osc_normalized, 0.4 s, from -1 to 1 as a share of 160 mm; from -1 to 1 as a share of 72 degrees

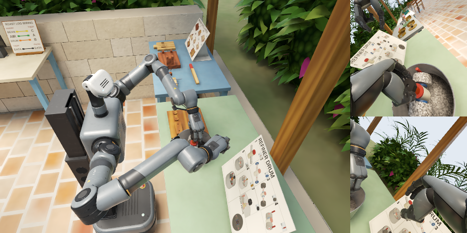R 569 -280 290, 41 29 -87, 71 50 50, 36, tips 17 20 123, 26 73 125, 6 73 125, -13 41 66. L 510 -60 139, 0 0 -100, -28 96 0, 32, tips 16 -21 123, 26 -69 125, 6 -70 124, -13 -42 57. Base. Camera 325 -835 1011, 8 73 -67, 99 -12 -2

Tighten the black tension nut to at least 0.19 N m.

[0.000, 0.000, 0.000, 0.000, 0.000, 0.000, 0.25, 0.000, 0.000, 0.000, 0.000, 0.000, 0.000, 0.000, 0.000, 0.000, 0.000, 0.000, 0.000, 0.004, 0.018, 0.000, -0.005, -0.005, -0.522, 0.65, 0.000, 0.000, 0.000, 0.000, 0.000, 0.000, 0.000, 0.000, 0.000, 0.000, 0.000, 0.000, 0.000, 0.000, -0.001]
